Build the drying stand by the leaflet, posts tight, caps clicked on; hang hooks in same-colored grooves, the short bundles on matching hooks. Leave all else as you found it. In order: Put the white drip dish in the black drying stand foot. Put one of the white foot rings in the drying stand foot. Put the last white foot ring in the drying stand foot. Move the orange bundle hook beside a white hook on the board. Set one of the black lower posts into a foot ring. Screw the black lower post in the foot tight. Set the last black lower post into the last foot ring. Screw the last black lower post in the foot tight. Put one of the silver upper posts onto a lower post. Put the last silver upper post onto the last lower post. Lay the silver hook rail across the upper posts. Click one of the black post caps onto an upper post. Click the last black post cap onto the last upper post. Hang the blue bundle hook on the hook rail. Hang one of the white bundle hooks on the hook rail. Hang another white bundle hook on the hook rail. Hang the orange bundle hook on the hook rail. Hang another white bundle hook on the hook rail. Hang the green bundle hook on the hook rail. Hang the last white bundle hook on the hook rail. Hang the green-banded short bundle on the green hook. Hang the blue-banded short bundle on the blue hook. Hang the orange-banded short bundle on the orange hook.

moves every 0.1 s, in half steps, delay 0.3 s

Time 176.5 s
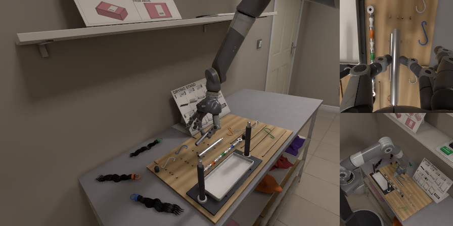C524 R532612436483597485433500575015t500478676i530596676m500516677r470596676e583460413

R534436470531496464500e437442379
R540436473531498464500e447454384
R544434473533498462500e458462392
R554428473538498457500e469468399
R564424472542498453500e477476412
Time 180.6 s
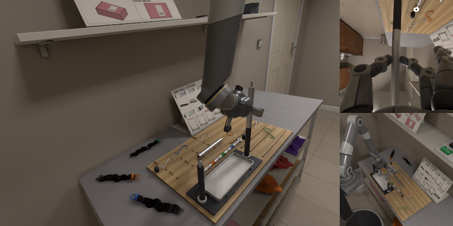C524 R570580414561553559431499572015t500479675i530595676m500517678r470595677e546449350

Rt500513495m500480492
Rt500506498m500490497
R498500498t500499500m500500501
Rt500498500m500501500
R498500498t500497500m500503500
R498500498t500496500m500504499
R496498497t500494500i500510495m500507500r500510495
R493496493t500496500i500517491r500517491
R488496486i500522486r500519489
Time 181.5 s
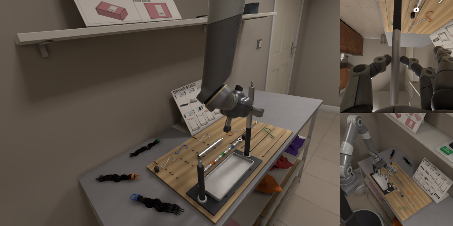C524 R570580414561553559431499572021t500475676i530595676m500520678r470595677e546449350

R479494479i500518487m500502500r500516489
R473492474i500511492r500512491
R473492476i500508493r500510492
R478492481r500507494
R489496489i500503497
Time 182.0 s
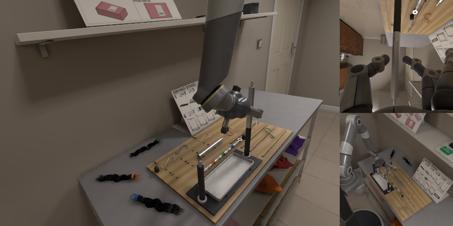C524 R564578408561553559431499572031t500471676i530621660m500526678r470619662e546448347

hold
hold
hold
hold
R491514511492500511500t500503500m500498500
R479530523483500522500t500503499i500500501m500494498r500499501
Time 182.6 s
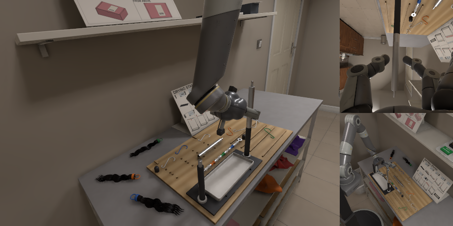C524 R562577406561553559431499572031t500471676i530624657m500526678r470624657e546447346

R471546537472500531500t500502500i500501500m500498500r500501500
R466558544465500538500t500504499i500499501m500494498r500499501
R466560546463500539500t500499501i500499500m500501501r500500499
R470558546463500539500t500500501i500501499e544492593
R476554545467500540500i500503497r500504496e543498586
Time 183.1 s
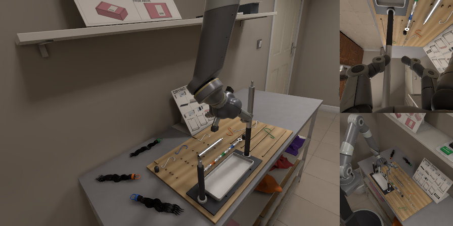C524 R556588413548575546431499573025t500474675i530625657m500522677r470625657e551444359

R481546540471500537500i500503497r500505496e543504584
R485542536472500531500i500504496e549510589
R487540537474500529500i500503497e560518599
R489540537476500529500i500503497r500501499e571522602
R490536533476500529500i500503497e579528603
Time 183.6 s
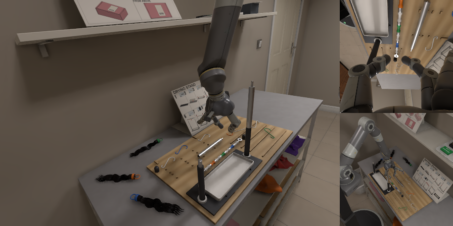C524 R548604425518597518432499573026t500474676i530620661m500523678r470624657e562445383

R488534529474500529500i500503497e589536603
R486534528474500529500i500503497e598548602
R486536528474500529500i500503497e608560599
R484536526474500531500i500503497e613570592
R483536524472502531500i500503497e612586583
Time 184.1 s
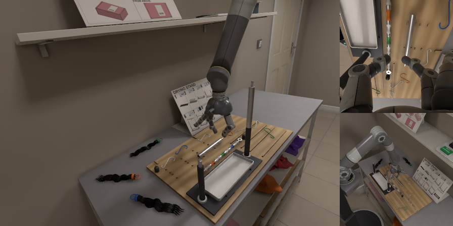C524 R544614433494600496432499574026t500474676i530618663m500523678r470625657e582455409

R479536523470502532500e613600573
R477538525469500534500i500505496
R481534522474500531500i500506495
R486524514481502524500
R491512507488502515500i500505496
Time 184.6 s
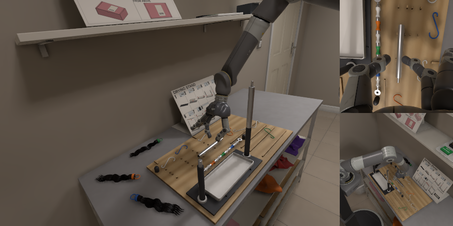C524 R538623439469591473433500574026t500474676i530616665m500523678r470625657e610479430

R496504499i500505496
R498502498499500504500i500505496
Ri500503497
hold
R500512498
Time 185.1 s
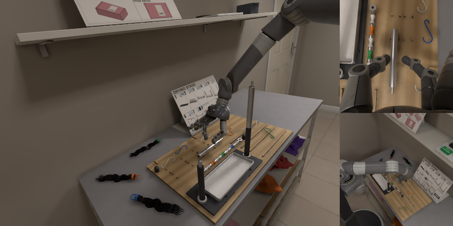C524 R536626441459584464433499574026t500474676i530623659m500523678r470625657e619492434

R503530494498500498500
R503540494
R502538498
R500530498
R500520498
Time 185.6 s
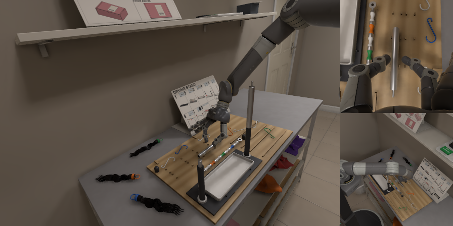C524 R537633440459584463433500574026t500474676i530624657m500523678r470625657e618496434

R500510500
hold
hold
Rt500506500m500495500
hold
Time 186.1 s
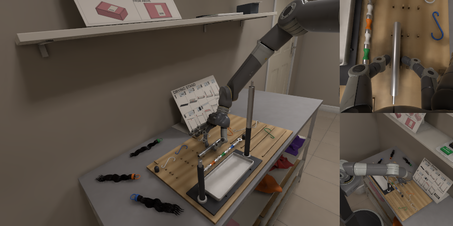C524 R537636440459584463433500574026t500474676i530624657m500523678r470625657e617500434

Rm500495500
Rt500507499m500495500
Rt500508499m500499500
hold
Rt500504499m500496499
R498506502t500508496i500497503m500487495r500497502
Rt500513494i500493506m500479491r500493506
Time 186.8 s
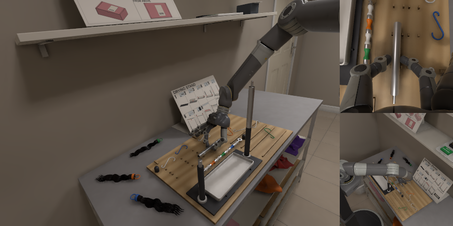C524 R537636440460584463433501574019t500477677i530624657m500519679r470625657e617500434

Rt500517493m500476490r500493506
Ri500492506m500478491r500492506
Ri500492506r500492506
Ri500492506r500492506
Ri500492505r500492506
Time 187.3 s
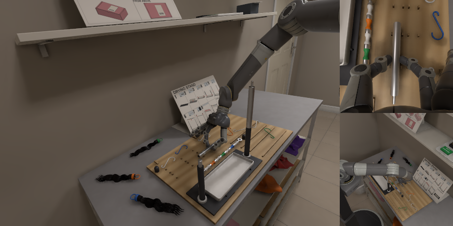C524 R537636440459584464433500575015t500478676i530617663m500516678r470622660e617500434

Ri500492505
R498500500i500492505r500492506
R498482498i500492505
R499462494500498500500i500493504r500492506
R497450492504498499500i500496502m500478490r500492505
